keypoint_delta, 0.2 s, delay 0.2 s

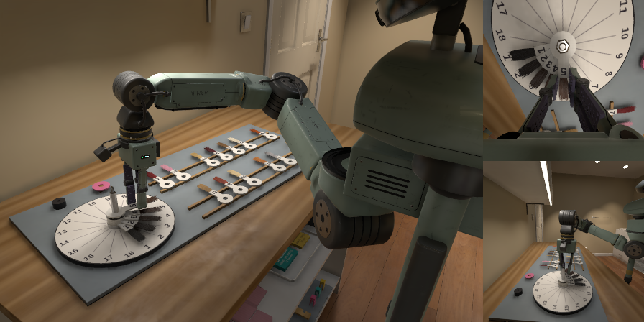R -217 450 687, -5 100 -3, -61 0 79, 17. Base. Camera 518, 1 45 89, 100 -3 0

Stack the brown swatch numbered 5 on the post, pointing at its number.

R500503500497500504503500496
